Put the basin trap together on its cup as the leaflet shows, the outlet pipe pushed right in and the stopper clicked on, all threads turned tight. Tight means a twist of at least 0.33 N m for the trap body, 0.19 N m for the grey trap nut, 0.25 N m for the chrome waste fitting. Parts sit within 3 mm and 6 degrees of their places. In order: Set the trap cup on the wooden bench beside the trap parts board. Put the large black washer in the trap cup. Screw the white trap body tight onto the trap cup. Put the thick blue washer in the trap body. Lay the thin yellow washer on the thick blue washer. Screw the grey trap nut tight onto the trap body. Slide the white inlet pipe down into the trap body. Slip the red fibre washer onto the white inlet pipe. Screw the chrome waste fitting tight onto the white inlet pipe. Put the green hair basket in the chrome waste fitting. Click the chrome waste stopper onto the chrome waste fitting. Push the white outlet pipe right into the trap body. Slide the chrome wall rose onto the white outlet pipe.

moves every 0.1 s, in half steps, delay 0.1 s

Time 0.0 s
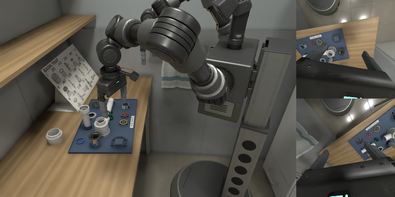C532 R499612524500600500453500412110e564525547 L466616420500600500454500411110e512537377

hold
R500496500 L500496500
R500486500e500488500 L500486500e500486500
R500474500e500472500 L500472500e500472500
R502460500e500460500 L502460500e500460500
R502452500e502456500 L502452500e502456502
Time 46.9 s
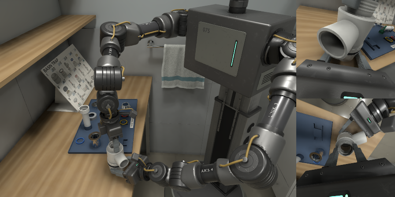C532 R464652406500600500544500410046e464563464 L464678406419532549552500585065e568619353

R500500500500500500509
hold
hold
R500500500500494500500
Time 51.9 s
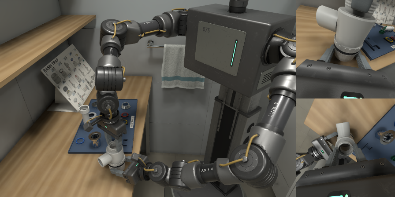C532 R464652406500600500431500573046e465561463 L464678406419533549552500586065e569619353

R502500500500618500500e500496500
R500500500500618500500
R500500500500620500500e498500502
R500502500500620500500e500500500
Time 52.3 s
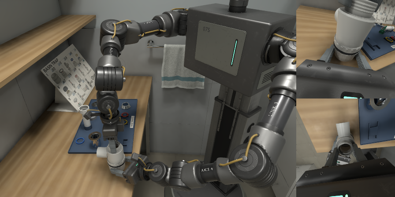C532 R464653406500600500508500600046e465561463 L464678406419533549552500586065e568619353

R500500500500620500500e500494500
R500500500500620500500e500494500
R500500500500618500500e498500502
R500500500500618500500e498504502
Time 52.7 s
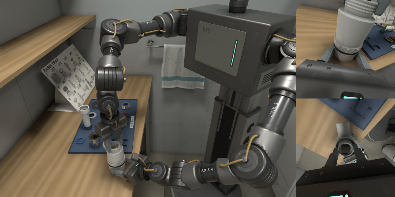C532 R464653406501600500573500568046e465560463 L464678406419533549552500586065e568619353

R500500500500618500500e498502502
R500500500500620500500e498504502
R500500502500618500500e498502502
R500500502500620500500 Le500500500
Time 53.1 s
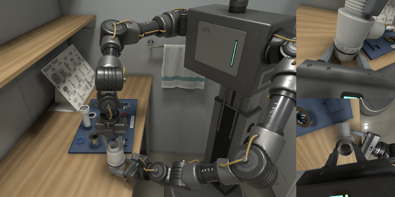C532 R464653406500600500598500481046e464561463 L464678406419532549552500586065e569619353

R500500502500620500500e498502502
R500502500502604500500
R498500498502578500500
R500502500502548500500
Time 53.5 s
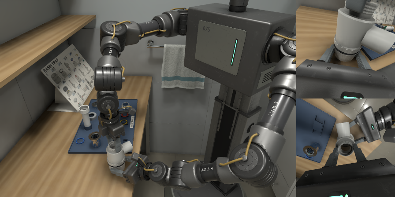C532 R464653406500600500563499422046e464562464 L464678406419532549552500586065e568619354

R500500502500522500500
hold
hold
hold
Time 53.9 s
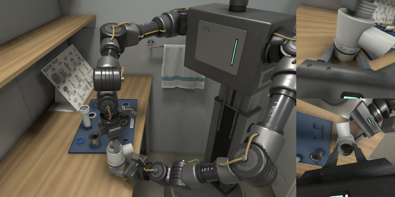C532 R464653406501600499544499410046e464564464 L464678406419533549552500586065e568619354

R502500500502498500510
hold
R500500500500500500500
R500498500
R500498500500496500500
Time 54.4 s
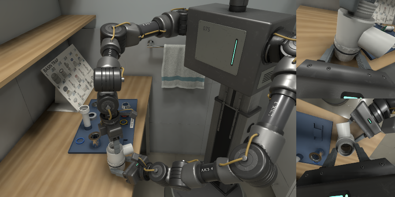C532 R464653406500600500545500411056e464564464 L464678406419532549552500586065e568619354

R500500500500472500500
R500500500500444500500e501482496
R502500500500412500500
R500498500500388500500
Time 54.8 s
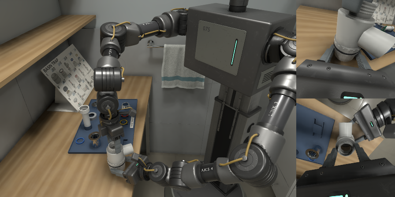C532 R464653407501600500561500421056e464562463 L464678406419532549552500586065e569619353

R500498500500376500500e508468491
R500500500500374500500
R500500500500374500500
R502500500498374500500e509468494
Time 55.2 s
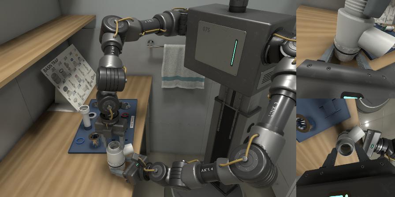C532 R464653406500600500600500491056e466556462 L464678406419533549552500586065e569619353

R500498500498374500500
R500498502500374500500e507482495
R500500500500374500500e502496498
R500500500500374500500e500500500
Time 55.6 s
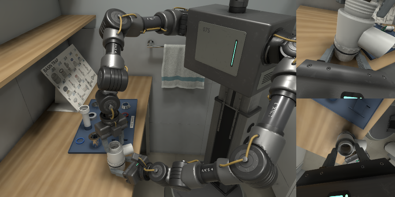C532 R464653407500600500570500572056e468551460 L464678406419532549552500586065e569619353

R500500500500372500500e497500504
R500500500500374500500e500500500
R500500500498376500500e500498500
R500498500498374500500e500498500
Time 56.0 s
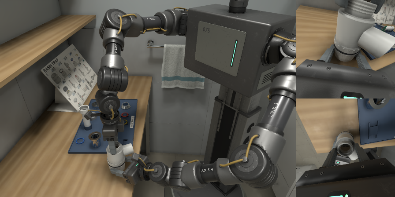C532 R464653407500600500488500599056e468551460 L464678406419532549552500586065e569619353

R500500500500374500500e497500504
R500500500500374502500e498506502
R500500500500374500500e498506502
R500500500500374500500
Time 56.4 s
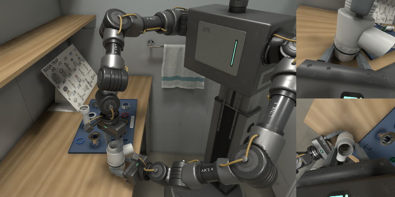C532 R464653406500600500416500554056e468551460 L464678406419533549552500586065e569619353

R500500502500372500500e500500500
R502498500500378500500e497502504
R500500500500396500500
R500500500500420500500e500500500
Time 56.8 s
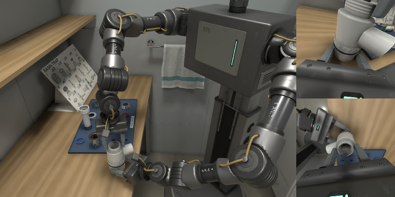C532 R464653407500600500405500469056e468552460 L464678406419532549552500586065e569619353

R500498500500454500500
hold
R500500500
hold
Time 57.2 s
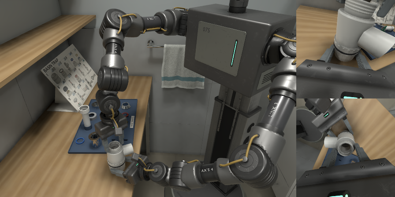C532 R464653407500600500423500436056e468551460 L464678406419533549552500586065e569619353

hold
R500500500500500500460
R500500500500500500460
R500500500500500500460
R500500500500500500460
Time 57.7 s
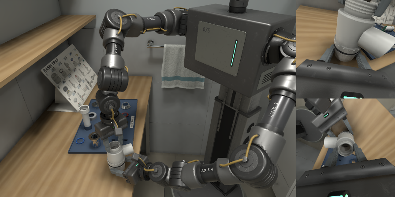C532 R464653406500600500423500436048e468551460 L464678406419532549552500586065e569619353

R500500500500500500490
R500500500498500500490
R500500500498508500490
R500500500500524500500
R500500500500552500500
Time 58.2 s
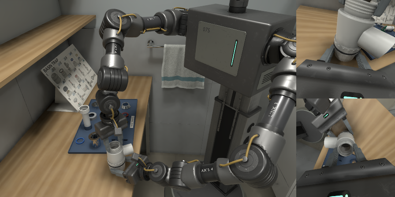C532 R464653407500600500421500439046e467552461 L464678406419533549552500586065e569619353

R500500500500586500500
R500500500500610500500
R500500500500616500500
R500500500500618500500
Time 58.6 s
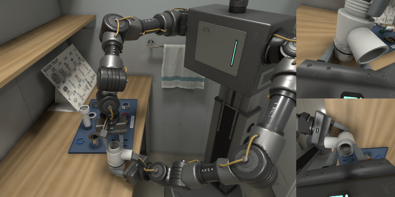C532 R464653406500600500400500497046e466556462 L464678406419533549552500586065e569619353

R500500500500618500500
R500500500500618500500e493516505
R500500500500618500500e498504502
R500500500500620500500e498498500
